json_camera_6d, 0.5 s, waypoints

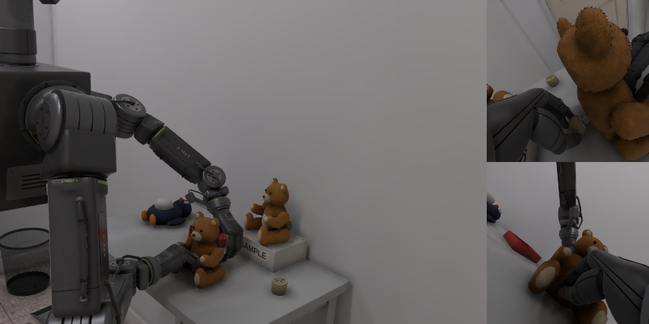R -139 259 1091, 46 54 71, 50 -81 30, 0, tips 12 36 104, 18 43 106, 4 42 105, -10 42 102, -23 44 92. L -57 242 1164, -21 98 7, -77 -21 60, 17, tips 14 -23 104, 18 -56 106, 4 -50 104, -10 -49 102, -23 -50 92. Base. Camera 562, 6 -97 -25
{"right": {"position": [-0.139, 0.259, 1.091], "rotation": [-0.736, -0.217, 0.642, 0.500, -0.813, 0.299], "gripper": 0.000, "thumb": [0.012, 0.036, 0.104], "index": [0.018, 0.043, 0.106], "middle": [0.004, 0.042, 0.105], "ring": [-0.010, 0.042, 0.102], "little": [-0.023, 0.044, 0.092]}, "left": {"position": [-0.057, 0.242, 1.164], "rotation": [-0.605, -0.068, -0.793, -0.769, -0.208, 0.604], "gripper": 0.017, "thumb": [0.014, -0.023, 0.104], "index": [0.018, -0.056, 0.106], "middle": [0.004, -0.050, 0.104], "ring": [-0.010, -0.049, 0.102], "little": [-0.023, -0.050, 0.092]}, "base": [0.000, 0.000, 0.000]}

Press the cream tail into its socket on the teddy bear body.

{"right": {"position": [-0.137, 0.258, 1.092], "rotation": [-0.735, -0.217, 0.642, 0.500, -0.812, 0.299], "gripper": 0.000, "thumb": [0.012, 0.038, 0.104], "index": [0.018, 0.040, 0.105], "middle": [0.004, 0.041, 0.105], "ring": [-0.010, 0.042, 0.102], "little": [-0.023, 0.044, 0.092]}, "left": {"position": [-0.063, 0.243, 1.159], "rotation": [-0.605, -0.069, -0.793, -0.769, -0.209, 0.604], "gripper": 0.002, "thumb": [0.016, -0.038, 0.100], "index": [0.017, -0.042, 0.102], "middle": [0.004, -0.050, 0.104], "ring": [-0.010, -0.050, 0.102], "little": [-0.023, -0.051, 0.092]}, "base": [0.000, 0.000, 0.000]}
